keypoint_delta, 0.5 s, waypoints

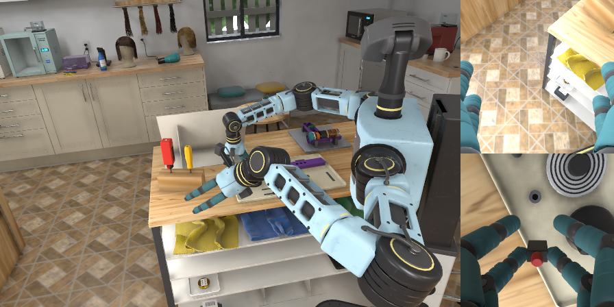R -16 718 1255, 3 99 14, 98 0 -21, 29, tips 19 -23 131, 19 22 131, -19 17 133, -19 -17 133. L -78 478 719, -63 61 49, 61 0 79, 112, tips 19 66 131, 19 -66 131, -19 -66 131, -19 66 131. Base. Camera 793, -3 46 89, 100 6 0

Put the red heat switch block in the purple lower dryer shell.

R617482603489500497500501506t500500500i500500500m500489496r500512496 L501499501500501500500501500t500500500r500500500
